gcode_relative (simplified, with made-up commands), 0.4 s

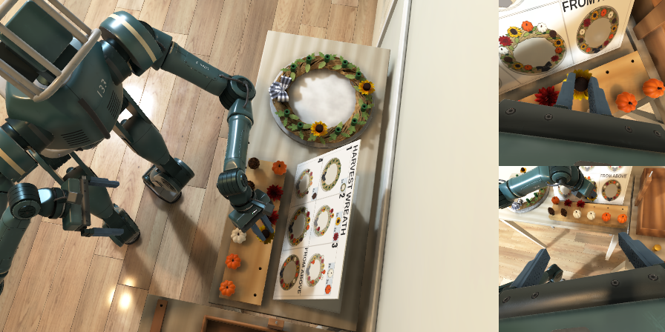R 357 -121 1127, 47 60 -65, 80 -59 3, 110. L 621 121 900, 57 -3 -82, -5 -100 0, 22. Base. Camera 854 -151 2336, -26 25 -93, 73 69 -2

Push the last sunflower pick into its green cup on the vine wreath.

T2 G91 G1 X-49.2 Y72.1 Z18.9 A0.1 B0.0 C7.1 S15.3
